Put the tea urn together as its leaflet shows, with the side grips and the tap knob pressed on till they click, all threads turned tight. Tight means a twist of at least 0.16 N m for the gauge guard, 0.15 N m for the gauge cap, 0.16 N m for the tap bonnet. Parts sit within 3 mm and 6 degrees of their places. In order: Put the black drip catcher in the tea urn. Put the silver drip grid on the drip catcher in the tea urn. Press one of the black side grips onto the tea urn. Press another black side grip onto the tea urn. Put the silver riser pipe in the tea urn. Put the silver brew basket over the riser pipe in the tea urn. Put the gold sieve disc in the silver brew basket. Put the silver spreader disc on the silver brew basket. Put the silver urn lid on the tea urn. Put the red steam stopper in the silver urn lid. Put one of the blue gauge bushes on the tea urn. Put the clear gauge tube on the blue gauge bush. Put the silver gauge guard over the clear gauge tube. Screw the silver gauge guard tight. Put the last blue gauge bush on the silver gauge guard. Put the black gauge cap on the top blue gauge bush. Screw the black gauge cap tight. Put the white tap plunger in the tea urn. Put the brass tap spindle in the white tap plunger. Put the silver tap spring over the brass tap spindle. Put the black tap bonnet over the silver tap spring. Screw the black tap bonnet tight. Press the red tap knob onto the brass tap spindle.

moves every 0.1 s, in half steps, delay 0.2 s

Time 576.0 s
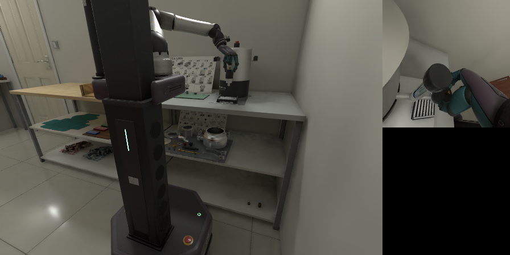C522 R555519521500600502562501421036t515522624i524572626m506573625r490541558l479540553e449453518

Rl500499502
Rt501501500r500500502l501500502
R499500496499504502500
Rt500501500r500499502l500500502
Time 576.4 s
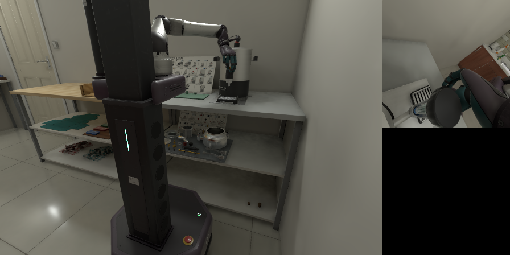C522 R555519521501600500525500403037t515521624i524572626m506573625r490541562l478539556e460462523

hold
Rt500501500
R499500497500496500500i499500500r500501499l501500499
R499500497500482500500t500499500i500502500m500502500l500500499
R499500497500444500500t500497500i500504500m500504500l500500499
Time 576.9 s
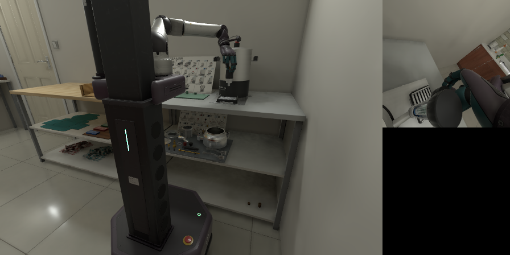C522 R555519520500600500524500403037t516520625i524572626m506573625r490540564l478539558e461462523

R501500498500402500500t500497500m500503500
R501498498500374500500e413422453
R499498497500360500500i500502500r500500501
R499498497501356498500i500501500r500499501l501500501
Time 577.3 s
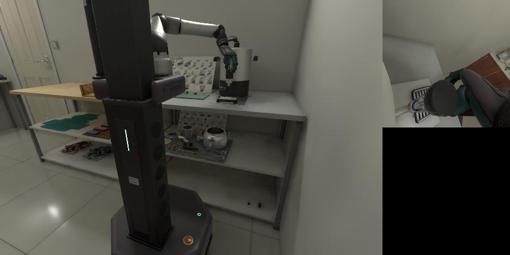C522 R555520521499600500547501412043t516518625i524575626m506576625r491541563l478539557e455458521

R499498496501358498500t499500500r500500502l500500502
R499500496501372496500r500500502l500500502
R501500498501384496500r500500502
R500498500501396496500
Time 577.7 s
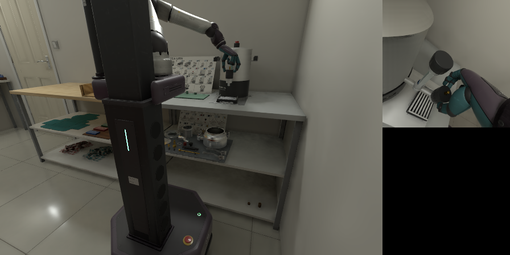C522 R555520520498600500596502472044t516517625i524577626m506576625r491541564l479539558e448437507

R500494500503408497500i500499500e613408351
R500490500503418497500
R503490499503424497500e593458384
R503488499503434497500t500502500i500499500e576474410
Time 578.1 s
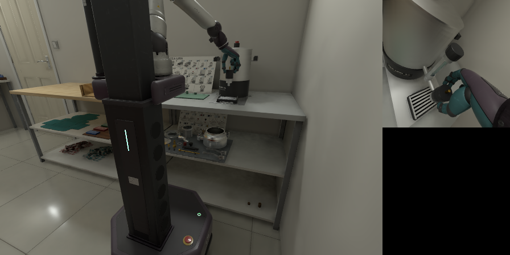C522 R555521520498600499595503532044t515517625i524577626m506576625r491541566l479539559e465416484

Rt500507499i499496499m500497499r499500499
R500492500503490497500t500501500i500499500m500499500r499500500
R498498499503526499500t500507499i499496500m500497500r500500499
R498500499500552500500t501514497i499493499m500494499r500500497l500500497e442516562
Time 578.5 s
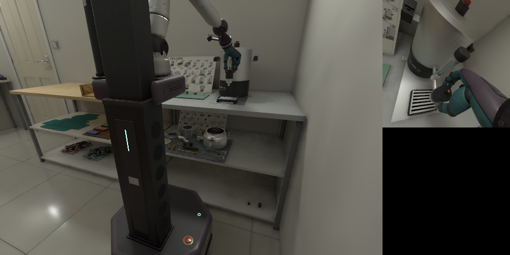C522 R555520520499600499576501565040t515520624i524575625m506575625r490541566l479539559e478411468

R500500500500566500500t502518496i499491498m500492498l501500497
R500498500500576500500t503513497i499493498m500495498r500500497e402548612
R503498499501588498500t503511498i500493499m500496499r500500497l501501498
R502496501499600497500t503508499i500495500m500497500l501501498
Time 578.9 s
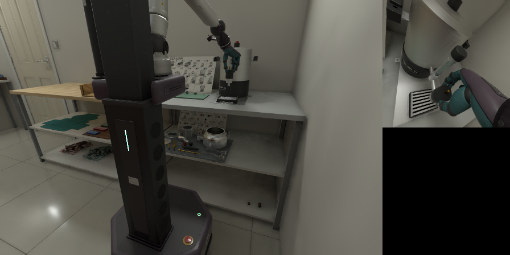C522 R555520520499600500588501548034t514523624i523572625m506572625r490541563l479539557e471412475

R502494501499616497500t502508499m500498500r500500497l500500498
R501494503499630497500t502507499i499496499m500499500l500500498
R502494501499640497500t502505499i499497499m500501500r500501497l500500498
R502496501499644497500t502504499i499498499r500501499l500501499
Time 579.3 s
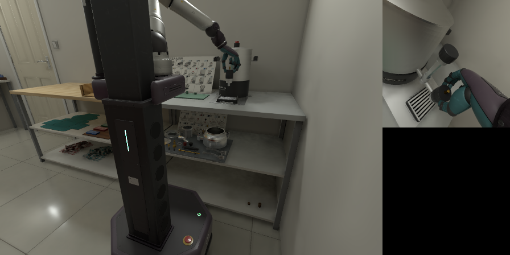C522 R555520520498600500600502497035t514522624i524572626m506571625r490541560l479540554e452427499

R503496499497646497500t503503500i500499500r500501501l500500501
R501498498498644499500t503503500i500499500
R501498496498612499500t501501500i500499500r500500501
R501500496497562501500t499500500i499500500r500500499l500500499
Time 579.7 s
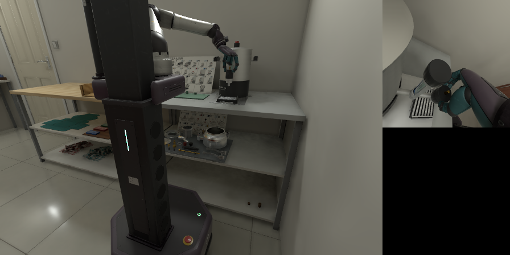C522 R555520521499600501568501427036t513521624i524572625m506573625r490541559l478541553e449453518

R501498496497492501500t500498500i500502500m500502500
R501498496499430502500t501497500i500503500m500503500
R499498496500388500500t501498500e418434461
R499498497500366500500m500501500l500500501
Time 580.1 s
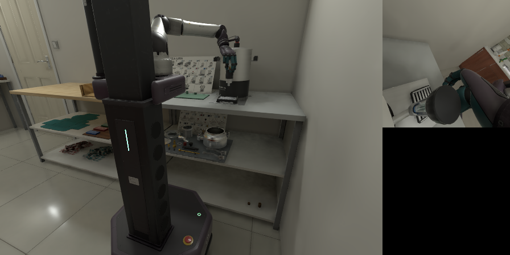C522 R555520521500600500532500405039t513520624i523573625m506573625r490541559l478540553e459461522

R499500497501358498500t501499500r500498503l501499503
R499500497501356498500i500501500r500499505l501499504
R499500496501366498500l500499504
R499500496501380496500m500501500r500501503l500500503
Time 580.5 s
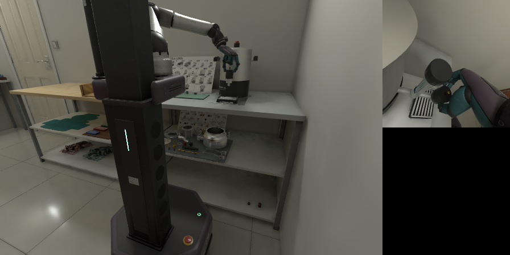C522 R555519521498600501584502446043t514518624i524575625m506576625r490541559l478540554e447446514

R499500497501392496500r500500502
R500496500501404496500r500500502l500500502e614398349
R500492500503414497500e609426362
R501490498503422497500e600450378
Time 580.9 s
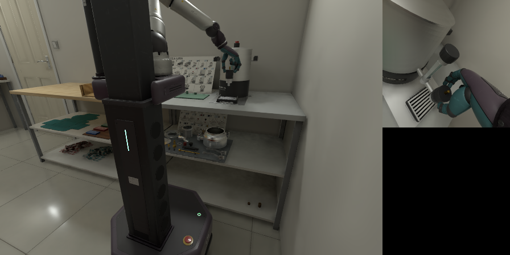C522 R555521520498600499599502514044t514517624i524576625m506576625r490541564l479539558e458421492

R501490498503428497500t501504500i500497500m500497500r500500501e587468397
R503490499503448497500i500498500m500499500l501500500e559482429
R503492499503476497500t500502500i500498500m500498500e527492465
R500496500503512499500t500504500i500498500e488502509
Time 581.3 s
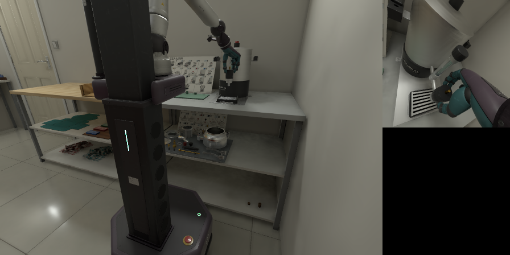C522 R555520520499600499582502557043t515518624i524576625m506576625r490540566l478539560e475411472

R498500499500542500500t501511498i500494499m500495499r500500497l500500498e454510547
R498500499499560502500t502518496i499491498m500492498l500500497
R500498500500570500500t502515496r500500497e409538602
R500498500500584500500t503513498i499492499r500500497l501500497
